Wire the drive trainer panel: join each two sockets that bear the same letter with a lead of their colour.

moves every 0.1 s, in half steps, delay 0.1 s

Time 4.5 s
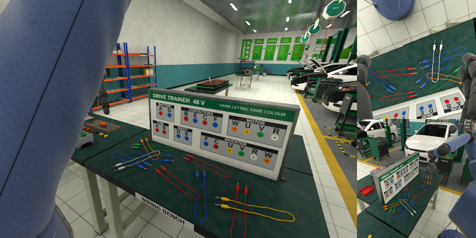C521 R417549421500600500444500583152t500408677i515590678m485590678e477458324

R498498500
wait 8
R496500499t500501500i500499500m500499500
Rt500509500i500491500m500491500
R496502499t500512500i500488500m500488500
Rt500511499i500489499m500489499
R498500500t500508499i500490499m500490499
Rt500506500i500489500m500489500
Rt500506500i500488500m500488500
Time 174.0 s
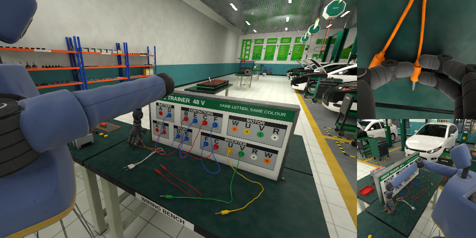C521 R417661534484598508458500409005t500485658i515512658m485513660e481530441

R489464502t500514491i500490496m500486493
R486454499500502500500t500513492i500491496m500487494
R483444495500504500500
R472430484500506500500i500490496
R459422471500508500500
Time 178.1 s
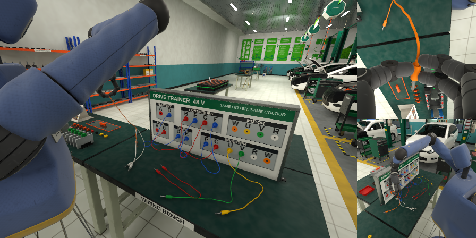C521 R388558506487598513430500429005t500485659i515512659m485513661e476463416

R511454498500504500500e496474479
R515444499500504500500e499476475
R521430496500508500500e498468471
R525416495500512500500
R526410493500514500500t500516490i500489494m500485492e483444452
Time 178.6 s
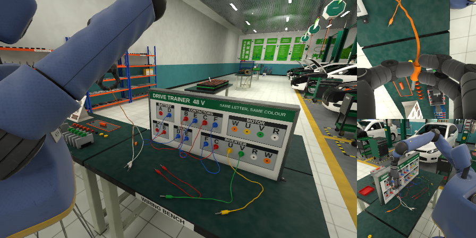C521 R392545506487598514427500431005t500485659i515512659m485513661e474454409

R526410491500514498500t500518489i500487493m500483491e470432443
R528406491500514498500t500519487i500486492m500482490e474440448
R531408490498514500500t500520486i500485491m500481489e480454455
R534412490498512500500e471450449
R537412489500514500500e463442442
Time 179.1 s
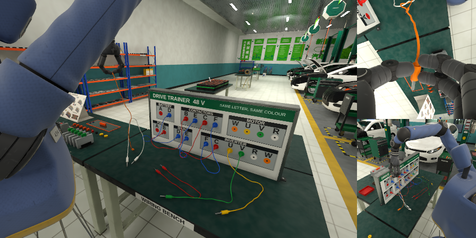C521 R400520503489598515419500442004t500485659i515511659m485513661e469439395

R534410484500514500500e468448447
R532412482500514500500e472460456
R536416481500514498500e463456450
R538422481498512498500e453454448
R532430482498508500500e459462457
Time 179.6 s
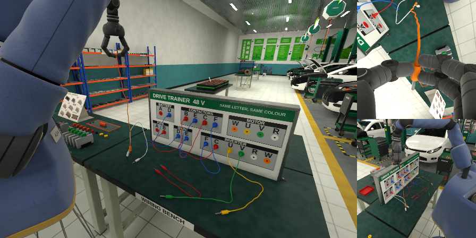C521 R411497500491598516412500453004t500485659i515511659m485513661e460425380

R523444486500506500500
R520458490
R516470491
R507478495t500519487i500486492m500482489
R503486496t500516490i500489494m500485492
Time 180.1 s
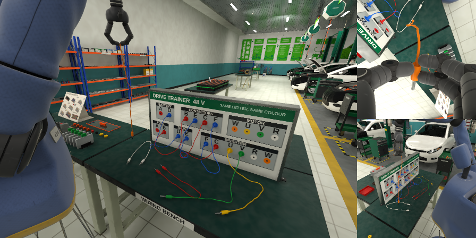C521 R419483496492598517410500457004t500485659i515511659m485513661e454419371

R498492498498500498500t500515490
hold
hold
R496500501
hold
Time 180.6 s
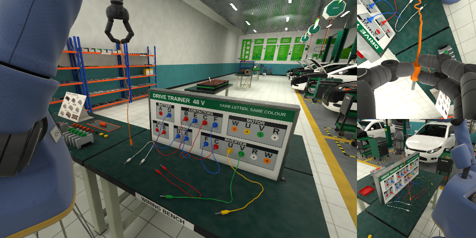C521 R419481495493598516410500457004t500485659i515511659m485513661e451418371

hold
hold
R494498501
hold
hold
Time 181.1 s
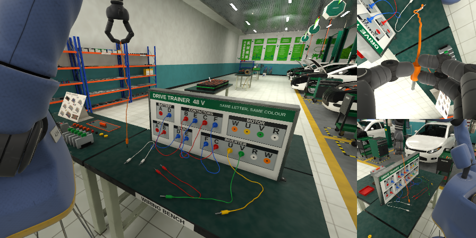C521 R419481495493598516410500457004t500485659i515511659m485513661e451418371

hold
hold
hold
hold
hold
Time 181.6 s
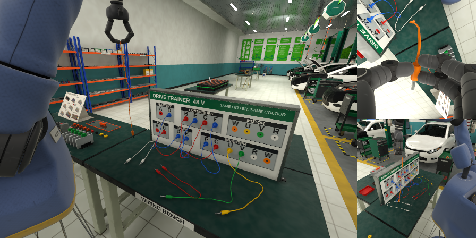C521 R419481495493598516410500457004t500485659i515511659m485513661e451418371

hold
hold
hold
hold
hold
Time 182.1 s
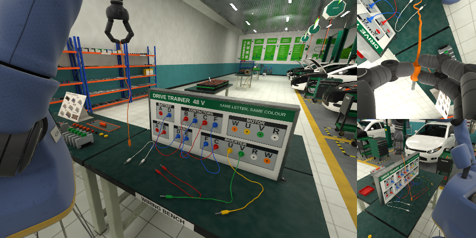C521 R419481495493598516410500457004t500485659i515511659m485513661e451418371

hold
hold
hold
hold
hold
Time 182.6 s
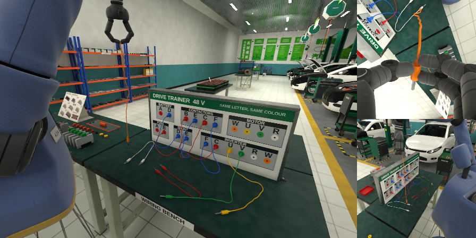C521 R419481495493598516410500457004t500485659i515511659m485513661e451418371

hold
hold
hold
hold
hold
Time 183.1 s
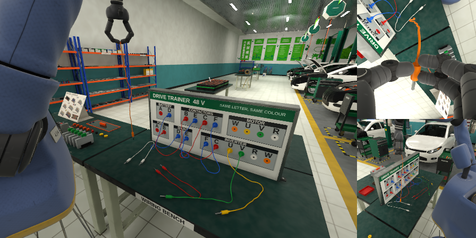C521 R419481495493598516410500457004t500485659i515511659m485513661e451418371

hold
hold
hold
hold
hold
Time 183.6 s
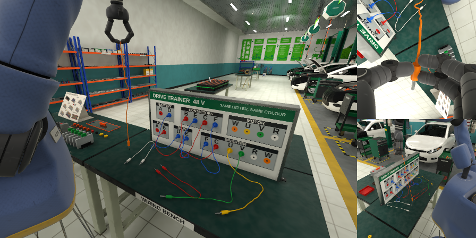C521 R419481495493598516410500457004t500485659i515511659m485513661e451418371

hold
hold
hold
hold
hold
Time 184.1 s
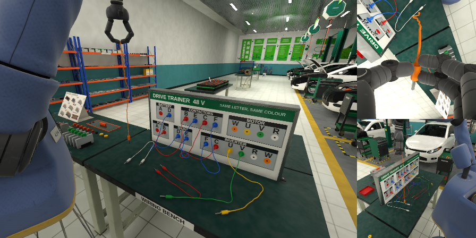C521 R419481495493598516410500457004t500485659i515511659m485513661e451418371

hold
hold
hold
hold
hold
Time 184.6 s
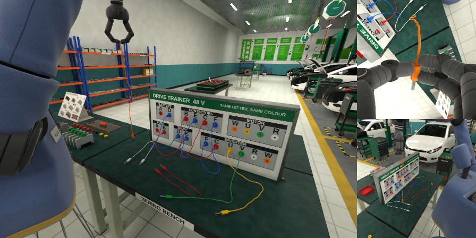C521 R419481495493598516410500457004t500485659i515511659m485513661e451418371

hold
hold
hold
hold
R498500500
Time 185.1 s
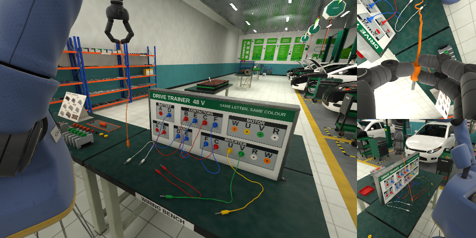C521 R419481495493598516410500457004t500485659i515511659m485513661e451418371

R507500493
R517500487
R527502479
R534502474
R541502467
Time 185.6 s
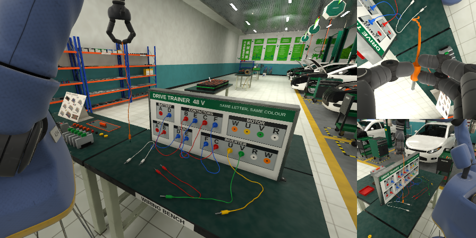C521 R423482493493598516410500457004t500485659i515511659m485513661e455418368

R546504464
R555504460
R562504455
R569504450e537504444
R576506446t500516490e536504440
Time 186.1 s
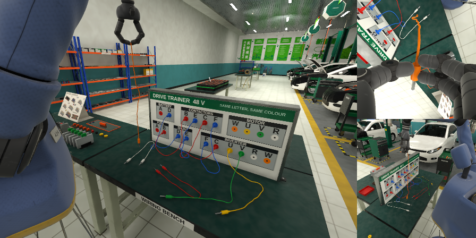C521 R440484481492598517410500457004t500485659i515511659m485513661e467419354

R583506441t500515490e537506438
R590504436498502500500t500516490e536506434
R597506431498504500500t500518488i500487493m500483490e534508431
R604504427498504498500t500520486i500486492m500482489e525504425
R609504424498506498500t500521486i500485492m500481489e501494421
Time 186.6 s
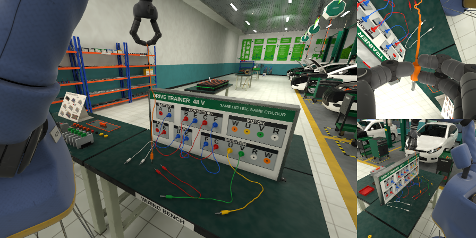C521 R463485466492598517409500458004t500485659i515511659m485513661e476421338

R611502422498508498500e495494424
R614500420498510498500e503502433
R615500423498512498500e509506445
R617500423498512500500e505504452
R617498423496514499500
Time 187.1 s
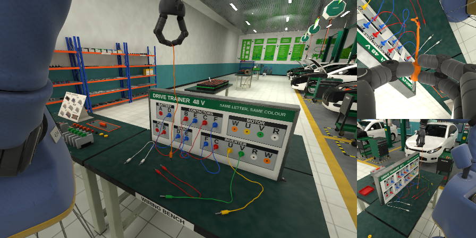C521 R495486444494598517406500465004t500485659i515511660m485513661e478421318

R615496423496516497500
R613498422497516495500
R615500423499518496500e507506477
R617504423498518498500e509508485
R617510423496518497500e514510493
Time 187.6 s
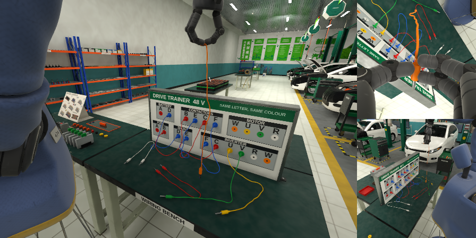C521 R528487422496598517402499479004t500485659i515511660m485513661e480423308

R617518425496520497500e521514496
R614528427496520497500e530520494
R610538428496520497500e538528493
R607552431496522497500e547536489
R600566436496522497500e553542482
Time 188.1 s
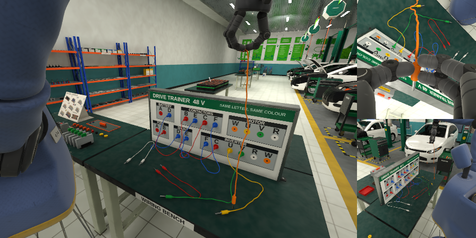C521 R560494401498599517400499496004t500485660i515511660m485513661e486428304

R593584443498520498500e560552475
R583598451498520498500e570566467
R572610457496520497500
R564616464498518498500
R556624472498518498500
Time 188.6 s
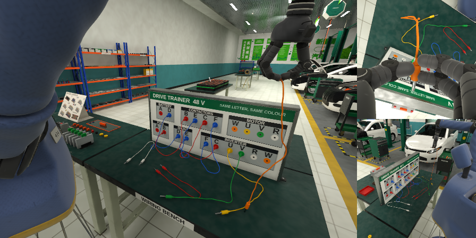C521 R586518386501599515401499515004t500485660i515511660m485513661e502442296

R551628479498518498500e557572479
R545630488498518498500e554572486
R540632496500516498500e554574492
R538634503500516498500e555576501
R535636511500514498500e555576509
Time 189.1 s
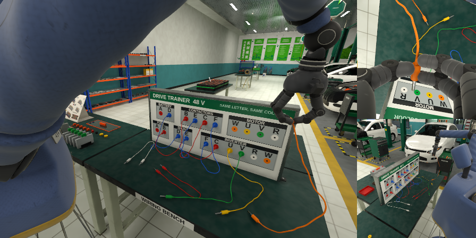C521 R601554380503599513405499531004t500485660i515511660m485513661e516460291

R531636520500512498500e553574521
R527636530500512498500e551576530
R521632541500510498500e550576538
R514630552500508498500e548576548
R506626562500506498500e544574556
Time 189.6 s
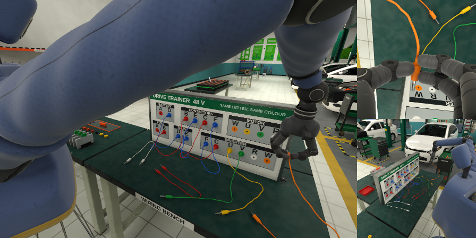C521 R610592385504599512409499541004t500485660i515511660m485513661e529479297

R498622573e541574563
R489614586503502496500e537572572
R485608595
R494586601
R510566602
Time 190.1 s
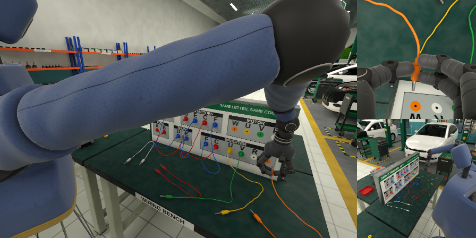C521 R610625405505599511410500544004t500485660i515511660m485513661e539496315

R523542588500500498500e517568591
R529520571e514570572
R524504552t500520487i500486492e510562551
R517498536t500517489i500489493m500484491e508552540
R508496520t500516490i500490494m500485492
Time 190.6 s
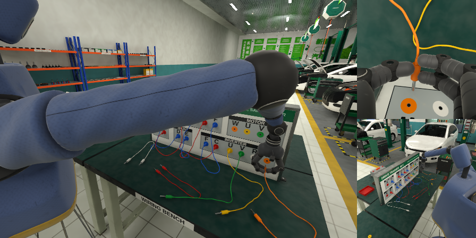C521 R616636426505599511410500544004t500485660i515511660m485513661e543512335

hold
R497496504
hold
hold
R503492507498502502500
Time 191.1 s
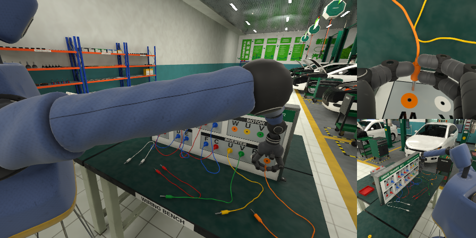C521 R618636428506599512410500544004t500485660i515511660m485513661e543514338

R509486516493502503500e497526556
R513486525493502503500e495532566
R511492525493502503500t500517489i500489494m500484491e493532568
R510496520e493528558
R507500518e495532544
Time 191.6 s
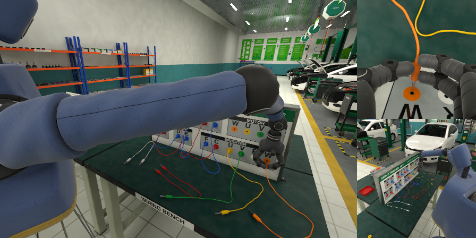C521 R621635433504600508411500546004t500485660i515511660m485513661e542518348

R509500518t500516490m500485492e496536542
R510496520e493530547
R510496522e490528551
R509496524t500517489m500484491
R511496525t500519487i500487492m500482490
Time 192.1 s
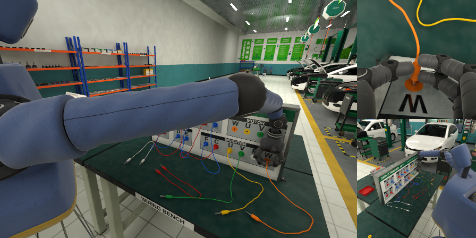C521 R624635438503600507411500546004t500485660i515511660m485513661e541523357

R511496525t500520486i500486491m500481489
R508496520t500521485i500485491m500480488
R508496520
hold
R509496518
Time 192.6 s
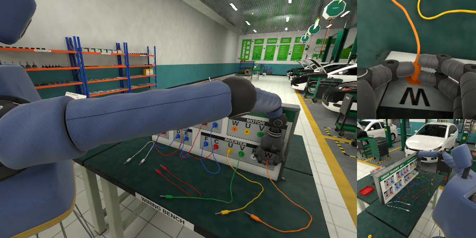C521 R626635440503600507411500546004t500486660i515511660m485513661e540526364

hold
hold
R502496509
R498496502500500500500t500514490i500490494m500486492
R498496500t500501496i500502498m500499496
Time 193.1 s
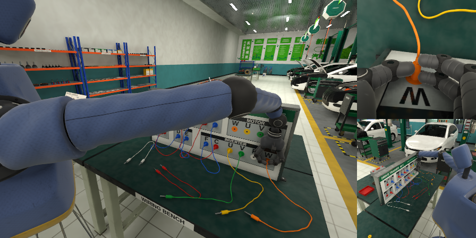C521 R626635440504600508411500546004t500486660i515511660m485513661e540526363

R496494501t500491499i500510500m500508498
R492488498t500489501i500512501m500509499
R486482489t500490501m500510501
R479474473500498500500t500497500i500504501m500508501
R472472458500492500500m500502500
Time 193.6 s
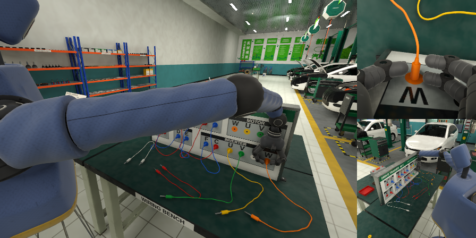C521 R624632438504600508411500545026t500475659i515523660m485524660e542522355

R463470442500480500500m500499500
R454468432502464500500
R447474418504446501500i500499500
R442480409504434501500
R439490406504428503500e500490388
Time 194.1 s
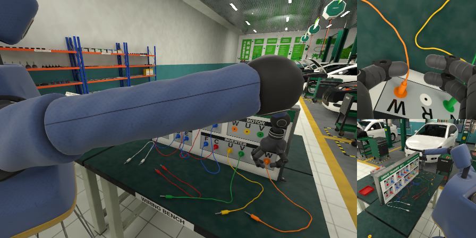C521 R614626420502599511401501514025t500476659i515523660m485523660e543513331

R439502406504426503500e497502391
R439516404506426503500e497516402
R441524405505426505500e494524407
R442532409503426505500
R444540413503428505500e493528433
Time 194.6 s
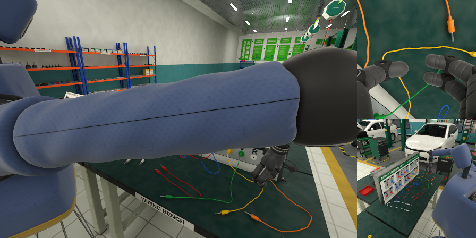C521 R598630395493599513415501448024t500476659i515522660m485523660e542512300

R446552420503434505500e495542442
R454562426501446504500
R464564446500466502500
R476558469500484502500
R485544485
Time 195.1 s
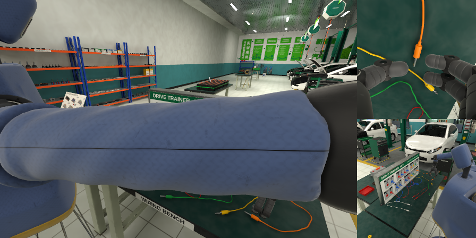C521 R587646376485598510448500414024t500476659i515522660m485523660e540519284

R495526495e504530499
R498510500
hold
R496496499
hold
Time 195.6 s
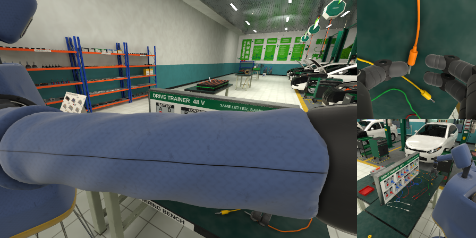C521 R586651375484598509449500414024t500476659i515522660m485523660e540524283

hold
hold
hold
R498496502
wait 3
R502504502500502498500
R505514505500504498500
R503524505500504500500
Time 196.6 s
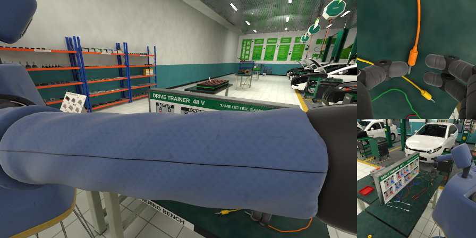C521 R586652375485598509449500414024t500476659i515522660m485523660e540524283

R503526505500504500500
R501522504
R498520502t500504500i500496500m500496500
R496516499t500505500i500495500m500495500
R496512499i500495500m500495500
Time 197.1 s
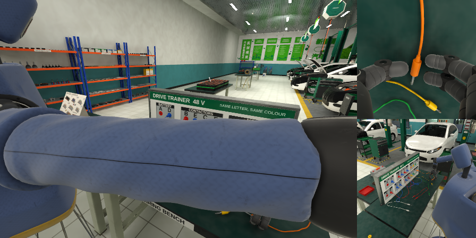C521 R587660376485598510446500416021t500478659i515520660m485521660e541529286

R498508502t500503500i500495500m500495500
R498508502t500503500i500496500m500495500
Rt500503500i500496501m500495500
Rt500504500i500497502m500495500
Rt500499500i500502502m500499500
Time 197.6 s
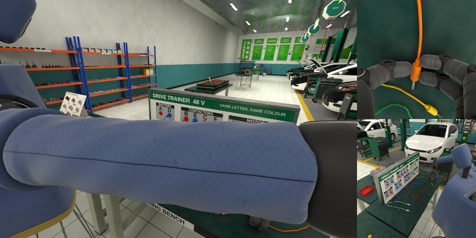C521 R587661376485598510446500416009t500482659i515514658m485514660e541529286

Rt500507496i500496499m500494497
Rt500514491i500490496m500488493
Rt500519488i500486494m500484491
hold
R498492500m500484491
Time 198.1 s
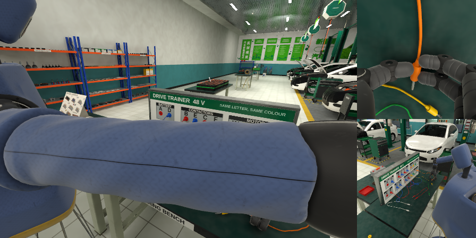C521 R587661376485598509446500416005t500485658i515512657m485513660e542529286

R500482500t500518488
R502472500500500498500t500517489m500484492
R502464498t500514492i500490496m500487494
R504452499500502500500t500513492
R510442502500508500500t500514492e498476502
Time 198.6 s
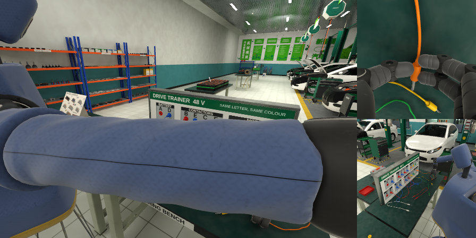C521 R588657375486599510446501416005t500485658i515512658m485513660e541527285

R519424506500518500500
R526410515500528500500
R528414532498538500500
R527426550498544500500t500516490i500488494m500485492
R511452569498544500500t500518489i500487493m500484491
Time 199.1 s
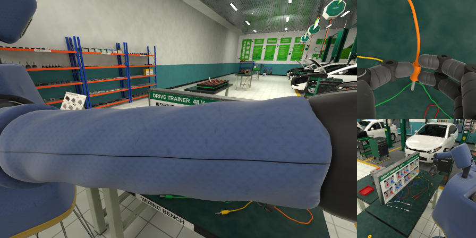C521 R594637379488599513430501429005t500485658i515512659m485513660e540520284

R488474583498544500500t500520487i500485492m500482490e511498547
R461480592498550500500
R440472598498554498500
R432462597498558498500
R436450597498558500500e508490553
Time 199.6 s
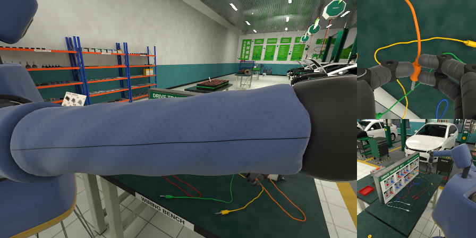C521 R588628404496599515404501472004t500485659i515511659m485513661e542519297

R444438597500558500500e506478562
R452432599500558502500e501452580
R460430600500558502500e496444591
R470428600498554502500e490436602
R479432596498542502500e487442599
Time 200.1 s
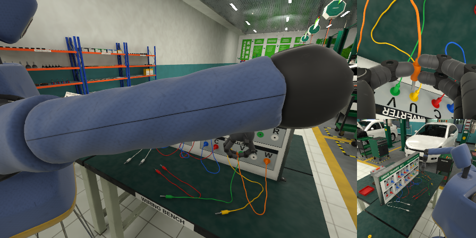C521 R576613428503599514402500521004t500485659i515511659m485513661e543509313

R488436589500528500500e486456591
R496452575500514500500e483460578
R501466557500506500500t500519488i500486493e483464566
R506476542t500515490i500489494m500485492
R505488525t500515491i500489495m500486493
